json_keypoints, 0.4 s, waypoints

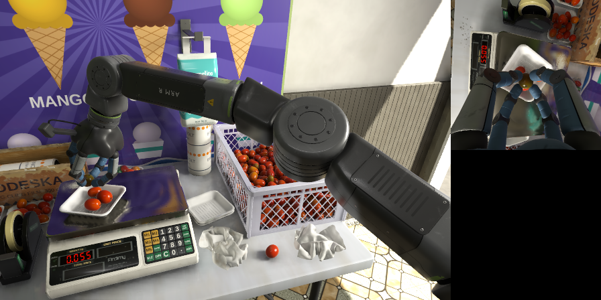R 569 505 208, 14 37 -92, 86 -50 -8, 22, tips 0 -18 146, 19 1 146, 0 19 146, -19 0 146. Camera -52 366 581, 85 -24 -47, -27 -96 1
{"arm": {"points": [552.6, 460.5, 318.3, 551.0, 515.6, 209.7, 586.9, 494.7, 206.6], "thumb": [0.0, -18.4, 145.7], "index": [18.8, 0.7, 146.4], "middle": [-0.3, 19.3, 146.4], "ring": [-18.9, -0.2, 146.0]}}

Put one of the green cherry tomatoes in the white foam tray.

{"arm": {"points": [560.0, 470.4, 292.9, 562.8, 534.0, 190.4, 581.3, 516.6, 183.5], "thumb": [0.0, -14.9, 144.7], "index": [14.5, 0.3, 144.1], "middle": [-0.9, 13.8, 144.3], "ring": [-13.6, 0.1, 144.5]}}
